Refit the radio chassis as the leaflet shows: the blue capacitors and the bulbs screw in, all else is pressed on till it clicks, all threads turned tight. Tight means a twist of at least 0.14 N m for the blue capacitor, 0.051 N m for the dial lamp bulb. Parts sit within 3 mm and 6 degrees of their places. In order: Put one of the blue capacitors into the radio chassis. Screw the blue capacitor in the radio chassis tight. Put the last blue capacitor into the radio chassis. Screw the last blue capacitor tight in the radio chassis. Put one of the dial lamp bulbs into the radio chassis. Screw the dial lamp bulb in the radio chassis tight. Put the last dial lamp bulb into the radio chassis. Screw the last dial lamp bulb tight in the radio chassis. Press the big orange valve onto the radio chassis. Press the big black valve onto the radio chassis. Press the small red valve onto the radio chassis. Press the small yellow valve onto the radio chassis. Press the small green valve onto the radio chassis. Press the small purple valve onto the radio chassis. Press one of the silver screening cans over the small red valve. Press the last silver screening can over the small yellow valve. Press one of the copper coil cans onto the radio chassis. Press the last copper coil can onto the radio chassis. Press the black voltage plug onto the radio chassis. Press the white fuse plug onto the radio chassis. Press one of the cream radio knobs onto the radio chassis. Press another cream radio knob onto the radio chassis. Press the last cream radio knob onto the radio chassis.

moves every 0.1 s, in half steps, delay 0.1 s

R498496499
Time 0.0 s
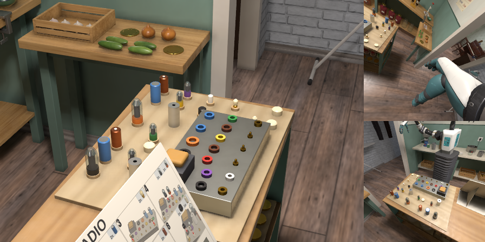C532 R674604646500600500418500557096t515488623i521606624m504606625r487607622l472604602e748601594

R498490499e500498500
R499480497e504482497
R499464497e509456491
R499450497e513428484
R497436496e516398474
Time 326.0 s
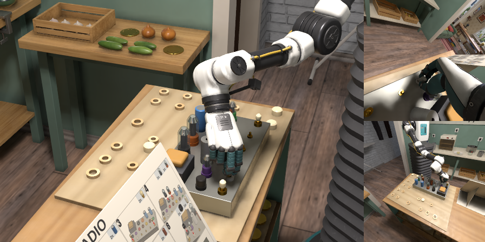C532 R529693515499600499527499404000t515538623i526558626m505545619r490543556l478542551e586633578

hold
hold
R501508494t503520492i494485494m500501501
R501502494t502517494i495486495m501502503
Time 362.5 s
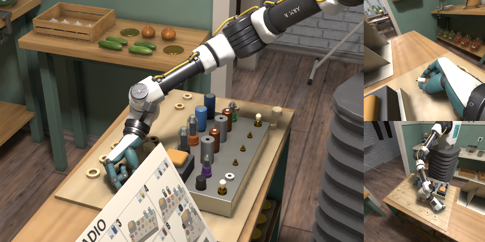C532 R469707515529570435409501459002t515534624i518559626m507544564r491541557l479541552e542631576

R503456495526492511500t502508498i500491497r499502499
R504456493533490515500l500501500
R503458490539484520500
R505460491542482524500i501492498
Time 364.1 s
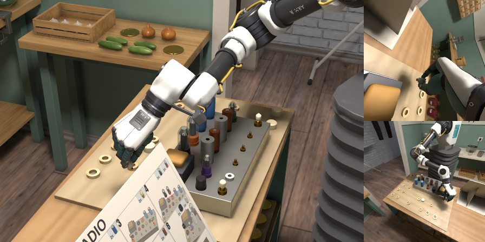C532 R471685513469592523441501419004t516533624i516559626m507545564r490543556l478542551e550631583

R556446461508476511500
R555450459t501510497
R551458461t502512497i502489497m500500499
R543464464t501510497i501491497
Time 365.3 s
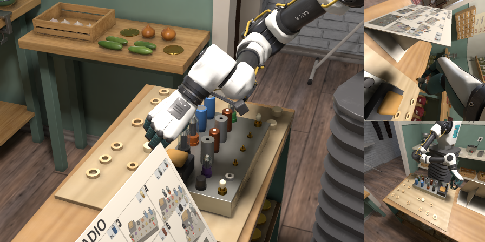C532 R488669501457587524455502411004t516533625i516559626m507545564r490543556l478542551e555637581

B497502497
B488507490
B475515479
B463523468
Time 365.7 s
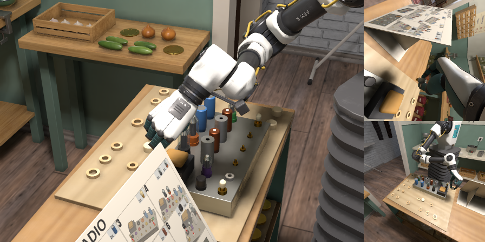C532 R489669503457587524454502411004t516533625i516559626m507545564r490543556l478542551e558637582

B455528461
B452530458
B452530459
B458526464
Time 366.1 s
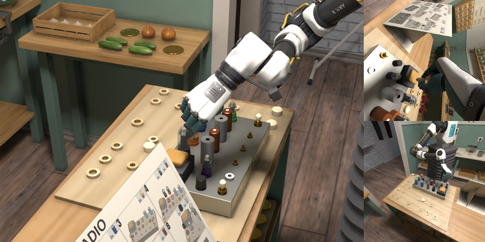C532 R511668522459587528445501417004t516533625i516559626m507545564r490543556l478542551e586637594

B468519472
B480512482
hold
hold
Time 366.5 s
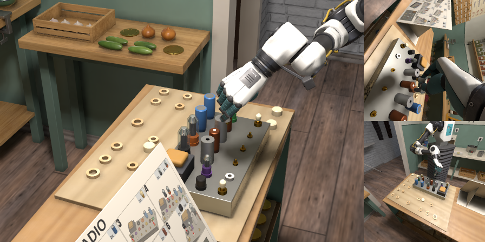C532 R529668537462587531438501421004t516533625i516559626m507545564r490543556l478542551e610638601

hold
hold
hold
hold
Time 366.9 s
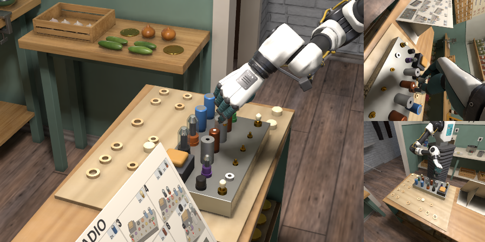C532 R527669536462587532438502422004t516533625i516559626m507545564r490543556l478542551e610637602

hold
hold
hold
hold
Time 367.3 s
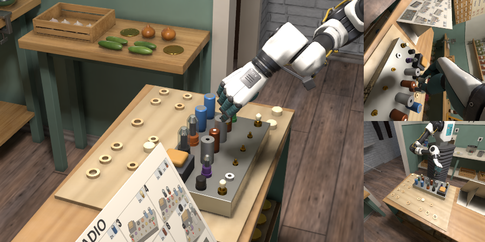C532 R529669536462587532438501422004t516533625i516559626m507545564r490543556l478542551e610637602

hold
R503500490502496501500
R504502484503490504500
R506506476504482505500
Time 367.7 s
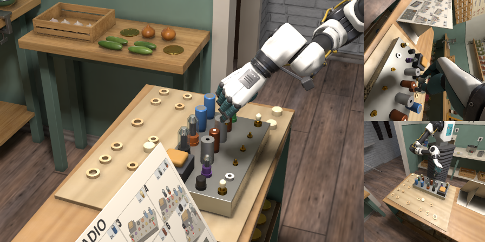C532 R528669536462587532439502421004t516533625i516559626m507545564r490543556l478542551e610638601

R504508471504476506500
R507512461504468509500
R508514454506460510500
R510516449507454513500t500510497
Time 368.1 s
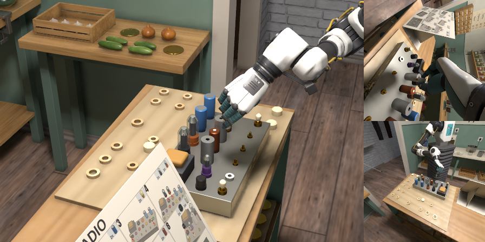C532 R529671531454584527451502413004t516533625i516559626m507545564r490543556l478542551e614643597

R510520446506450514500t501512496i502489497m500500499
R509522448503448515500t501514495i502487496
R507524452502446517500t501515495i502485495
R507526461502450514500t501516495i503483494
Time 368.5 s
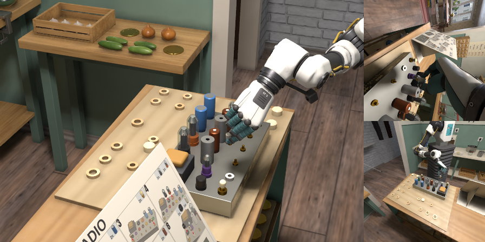C532 R530675520438578511486502401003t516534624i515560626m507545563r490543556l478542551e619649591

R507528470500456513500t501517494i503481493
R505530482500468509500
R502532492499478506500i503482493
R502530496501488503500t501512496i502487496
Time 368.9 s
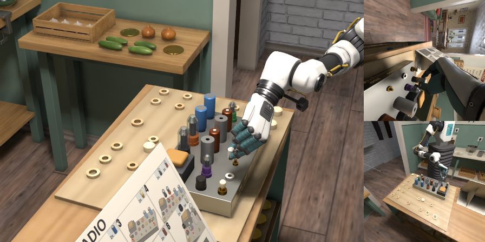C532 R531680514431573495510503401003t516534624i516559626m507545563r490543556l478542551e619648592

R501522498499494502500t500508498i501491498
R502510496
hold
Ri502491497
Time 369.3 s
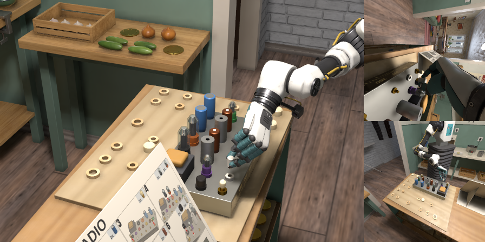C532 R531685514431571490516502401003t516534624i515560627m507545563r490543556l478542551e620649592

hold
hold
R500502500499500497500
R500508500496500494500
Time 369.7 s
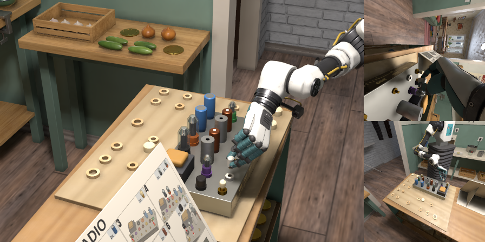C532 R531685514431571490516502401003t516533625i516559626m507545563r490543556l478542551e620648592

R500514500495500493500
R500514500493500492500
R500512500
R500510500
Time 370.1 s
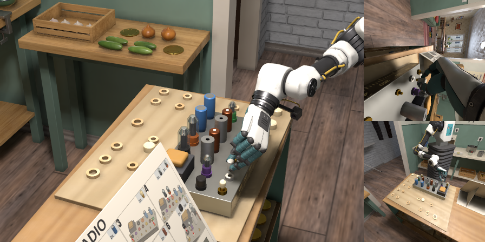C532 R531688514434574488516498401003t515533625i516559626m507545563r490543556l478542551e618647593

R501506498
R502502496t502509497m500500501
hold
hold
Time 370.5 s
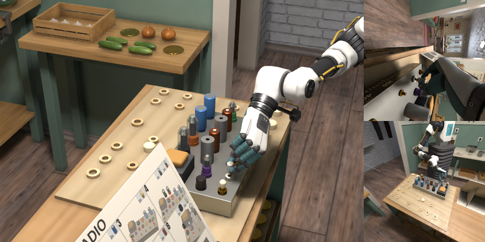C532 R531690514435575487516497401003t516533624i516559626m507545563r490543556l478542551e619648593

hold
hold
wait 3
R502500496
R502502496
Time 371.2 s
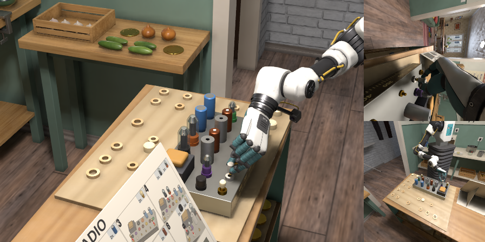C532 R531690514435575487516497401003t516534624i516560626m507545564r490543556l478542551e619648593

R502504496
R501504498
R501504498
R501504498
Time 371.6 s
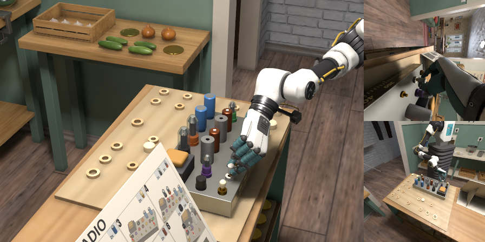C532 R531691514435575487516497401003t516534624i516559626m507545564r490543556l478542551e620649592

R501504498
R501504498t502511497i501490497
Rt502512497i501488496m500500499
Rt503514496i502486495
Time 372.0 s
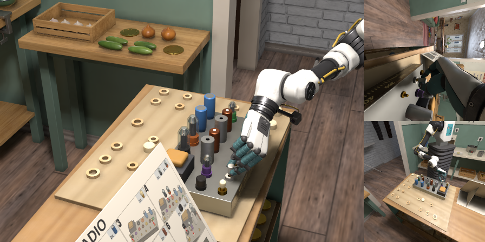C532 R531691514434574487516497401003t515534624i516559626m507545564r490543556l478542551e620649592

Rt503516495i502485495
Rt504518494i503483494
hold
hold
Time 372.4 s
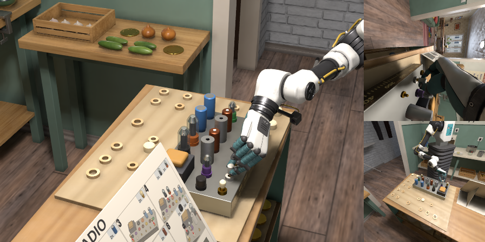C532 R531691514434574487516497401003t515534624i516559626m507545563r490543556l478542551e620649592

R500502500
R498502499
hold
R498502499
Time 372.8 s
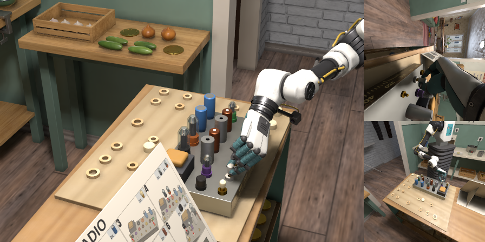C532 R531691514434574487516497401003t516534624i516559626m507545563r490543556l478542551e620649592

hold
hold
R500504500
hold
hold
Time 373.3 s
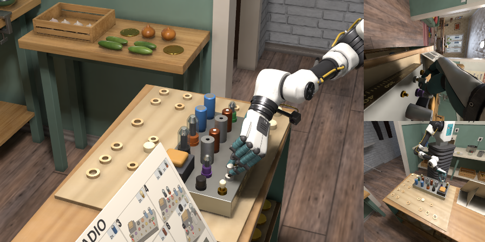C532 R531691514434574487516497401002t516534624i516559626m507545563r490543556l478542551e620649592

hold
hold
R501502498
R501498498
R501496498
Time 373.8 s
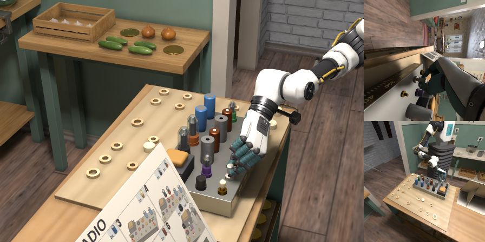C532 R531691514434574487516497401002t516534624i516559626m507545563r490543556l478542551e620649592

R498496499
R499496497t502515495i502485494
Rt501510497i501490497
Rt500508498i501492498
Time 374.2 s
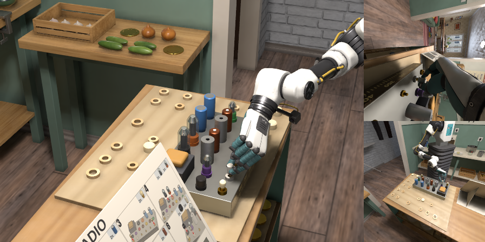C532 R531691515435575488516498401003t517534624i516559626m507545563r490543556l478542551e619648592

hold
Ri501490497
Rm500500501
hold
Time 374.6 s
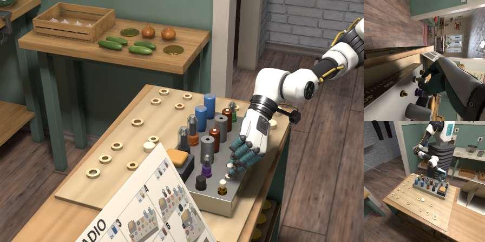C532 R531691514435575487516497401003t517534625i515560626m507545563r490543556l478542551e619648592

R501496498
R501494498
hold
R497494496
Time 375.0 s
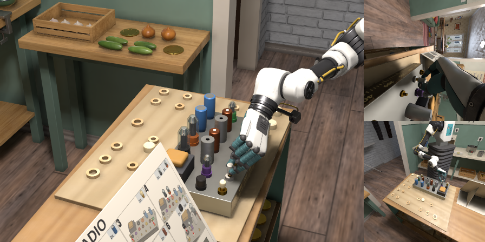C532 R531690514435575487516497401003t517533625i515559626m507545564r490543556l478542551e619648592

hold
hold
hold
R501500498
R501502498
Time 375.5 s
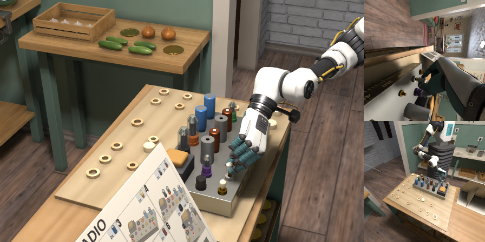C532 R531690514435575487516497401003t517533625i515559626m507545564r490543556l478542551e619648592

R501504498
R499502497
R499502497
R501502498
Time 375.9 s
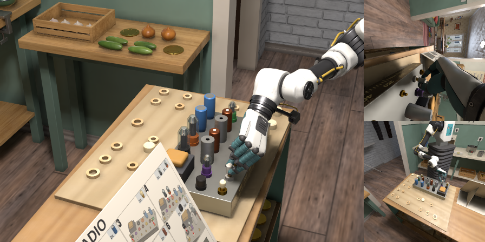C532 R530691514435575487516497401003t517533625i515559626m507545564r490543556l478542551e619649592

R501502498
Rt500510497i502490497
Rt500511496i502488496
Rt500513496i502487496m500500499
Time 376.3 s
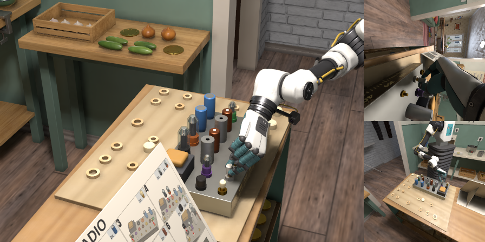C532 R531691514435575487516497401003t516534625i515559626m507545564r490543556l478542551e619649592

Rt501514495i503485494
R501500498t501517494i503482493
R501502498
hold
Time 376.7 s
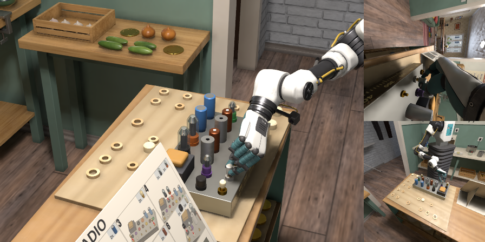C532 R531691514435575487516497401003t516534624i516559626m507545563r490543556l478542551e619649591

R501502498t502517494
hold
hold
hold
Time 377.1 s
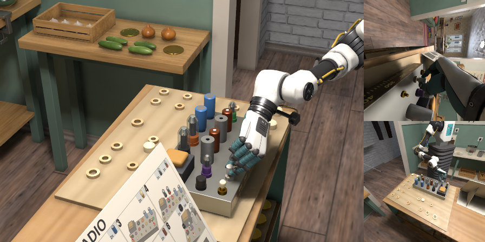C532 R531691514434574487516497401002t515534624i516559626m507545563r490543556l478542551e619649591

R499496497
R499494497
R499492497
R499492497t502512497i502487496
Rt501508498i501491498
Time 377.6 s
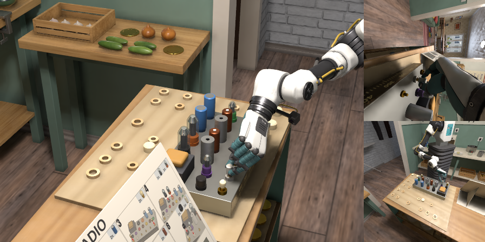C532 R531691514435575487516497401002t516534624i516559626m507545563r490543556l478542551e619649591

hold
R499496497
Ri502490497m500500501
hold
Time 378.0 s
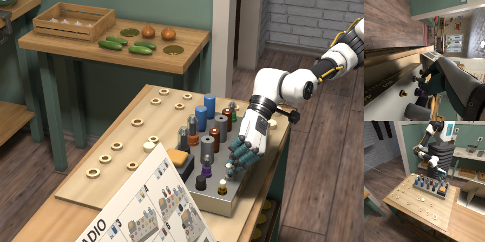C532 R530690514435575487516497401003t516534624i515560627m507545563r490543556l478542551e619649592

hold
hold
R504498497
R504500497
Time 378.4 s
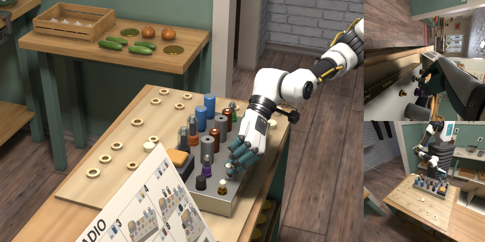C532 R530690514435575487516497401003t516534624i516559626m507544563r490543556l478542551e619649592

R504502497
R501502498
R501502498
R499504497
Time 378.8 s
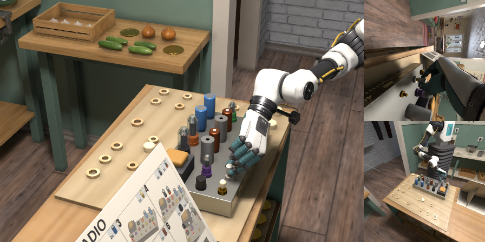C532 R531691514435575487516497401003t516534624i516559626m507545563r490543556l478542551e619649591

R499504497
Rt502510497i501489496
Rt503512496i501487495
Rt503514496i502486495m500501499
